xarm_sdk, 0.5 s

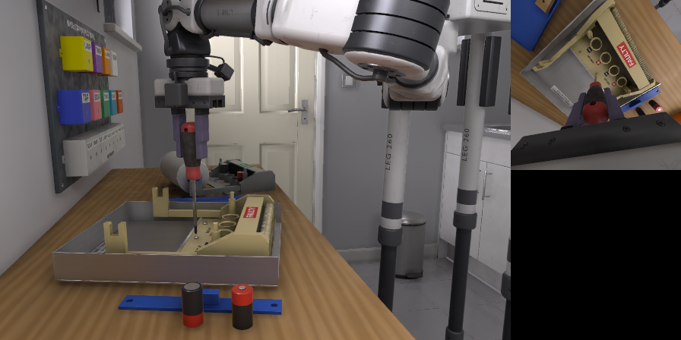R 632 -116 178, -1 0 -100, -57 82 0, 31. Base. Camera 861 565 278, -45 -87 -19, -89 46 -1
arm.set_servo_cartesian([631.7, -115.7, 178.1, 179.9, -0.5, -145.2])
arm.set_gripper_position(236)
base.move(0.0, 0.0, 0.0)

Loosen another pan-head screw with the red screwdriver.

arm.set_servo_cartesian([631.9, -116.8, 178.3, 180.0, -0.3, -187.8])
arm.set_gripper_position(161)
